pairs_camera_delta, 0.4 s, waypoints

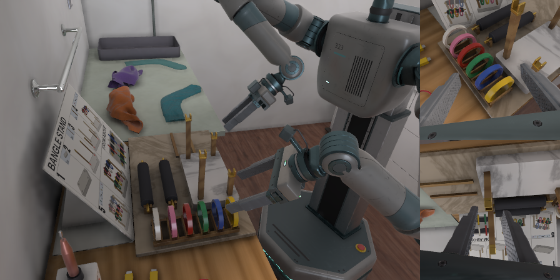R 58 -54 1010, -73 64 24, 8 43 -90, 40. L 69 123 760, -70 37 61, 30 -62 73, 100. Base. Camera 682, 4 -83 -56

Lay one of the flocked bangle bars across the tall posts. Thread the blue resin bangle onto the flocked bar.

R: position x=-2 y=-42 z=-32 rotation rx=-8.5 ry=+16.9 rz=-5.6 grip=+4 | L: position x=-5 y=+14 z=+28 rotation rx=-1.0 ry=-11.6 rz=-15.9 | base forward=+0 left=+0 turn_left=+0.0
